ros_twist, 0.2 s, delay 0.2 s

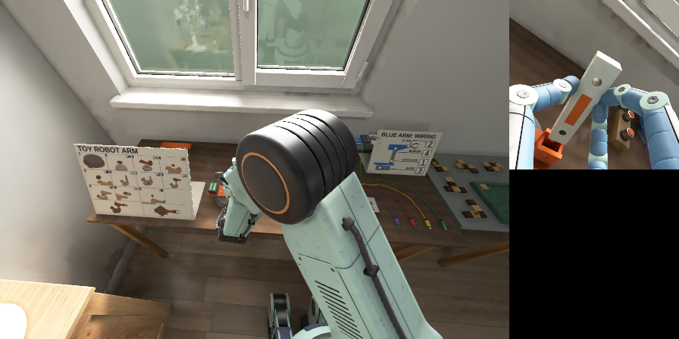R 479 299 192, 98 6 -18, 8 -99 9, 18, tips 0 -25 146, 7 11 141, -6 11 141. Base. Camera 52 215 724, 62 4 -78, 6 -100 0

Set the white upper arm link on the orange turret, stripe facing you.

twist: {linear: {x: -0.005, y: -0.002, z: -0.022}, angular: {x: 0.00, y: 0.02, z: -0.02}}
gripper: {position: 0.003}
thumb: {thumb_x: 0.000, thumb_y: 0.000, thumb_z: 0.000}
index: {index_x: 0.000, index_y: 0.000, index_z: 0.000}
middle: {middle_x: 0.000, middle_y: 0.000, middle_z: 0.000}
cmd_vel: {linear: {x: 0.000, y: 0.000}, angular: {z: 0.00}}
